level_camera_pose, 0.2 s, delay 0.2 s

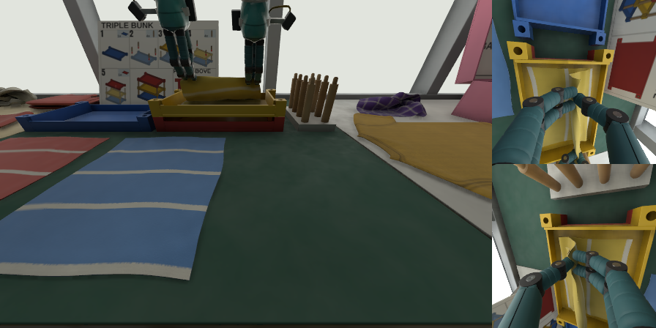R 18 37 483, 0 94 33, 1 33 -94, 0, tips 0 -8 145, 12 6 144, -12 5 144. L -142 26 467, 0 96 28, 0 -28 96, 0, tips 0 8 145, 12 -3 144, -12 -5 144. Base. Head 0 32. Camera 145, 0 53 85, 100 0 0
R504509371500594533501533406000t500500500i500500500m500500500 L464507367500596528500472596000t500500500i500500500m500500500 B500500500 E500500

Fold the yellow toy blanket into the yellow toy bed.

R504514367500597526501526403000t500503499i500496498m500498499 L464513361500598518500482598000t500498499i500501500m500502499
